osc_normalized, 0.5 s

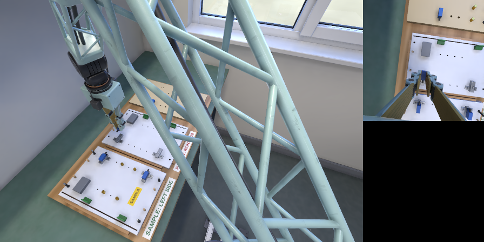R 406 698 105, 2 0 -100, 0 -100 0, 15. Camera 50 238 750, 59 24 -78, 38 -93 0

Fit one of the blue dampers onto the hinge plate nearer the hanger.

[-0.168, -0.010, -0.113, 0.000, 0.000, 0.000, 1.00]
